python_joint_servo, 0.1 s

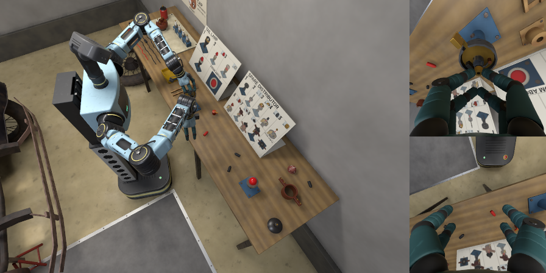R joints 125 53 -114 114 111 -86 -34, 422 -201 221, 0 0 -100, 0 100 0, 84, tips 19 -50 131, 19 50 131, -19 50 131, -19 -50 131. L joints 112 44 -112 120 79 -64 -29, 486 107 165, 40 -13 -91, 31 95 0, 9, tips 19 14 130, 19 -11 130, -19 -6 128, -19 6 128. Torso joints 727. Base. Camera 382 -799 1219, 10 48 -87, 98 -19 0
right.servo_j([2.181, 0.921, -1.990, 1.993, 1.930, -1.504, -0.588])
right.gripper.move(0.084)
right.move_thumb(0.019, -0.050, 0.131)
right.move_index(0.019, 0.050, 0.131)
right.move_middle(-0.019, 0.050, 0.131)
right.move_ring(-0.019, -0.050, 0.131)
left.servo_j([1.962, 0.773, -1.952, 2.088, 1.377, -1.110, -0.511])
left.gripper.move(0.009)
left.move_thumb(0.019, 0.014, 0.130)
left.move_index(0.019, -0.011, 0.130)
left.move_middle(-0.019, -0.006, 0.128)
left.move_ring(-0.019, 0.006, 0.128)
torso.move(0.727)
base.move(0.000, 0.000, 0.000)

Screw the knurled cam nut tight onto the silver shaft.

right.servo_j([2.180, 0.919, -1.991, 1.991, 1.929, -1.504, -0.588])
left.servo_j([1.882, 0.878, -1.892, 1.996, 1.666, -0.983, -1.433])
left.gripper.move(0.000)
left.move_thumb(0.019, 0.005, 0.127)
left.move_index(0.019, 0.004, 0.123)
left.move_middle(-0.019, 0.000, 0.124)
left.move_ring(-0.019, -0.001, 0.124)
